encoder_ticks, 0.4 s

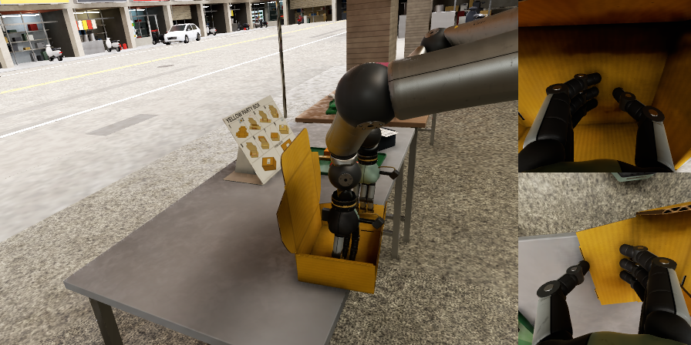R joints 79 38 -114 86 -57 -7 49, 518 -253 21, 0 1 -100, 2 100 1, 45, tips 0 -32 145, 23 30 147, 0 31 147, -23 31 147. L joints 81 8 -121 78 -58 -4 72, 515 50 21, 3 3 -100, 0 100 3, 20, tips 0 22 145, 23 -14 146, 0 -16 146, -23 -17 147. Torso joints 839. Base. Camera 298 830 614, 45 -80 -39, -89 -45 -9
2941,2486,747,3029,1394,1971,2600,45,0,-32,145,23,30,147,0,31,147,-23,31,147,2974,2141,675,2938,1385,2000,2862,20,0,22,145,23,-14,146,0,-16,146,-23,-17,147,839,0,0,2048

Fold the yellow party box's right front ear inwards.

2938,2489,745,3035,1391,1964,2605,45,0,-32,145,23,31,147,0,30,146,-23,31,147,2966,2133,670,2932,1391,1996,2858,28,0,20,145,23,-30,150,0,-25,149,-23,-21,148,838,0,0,2048
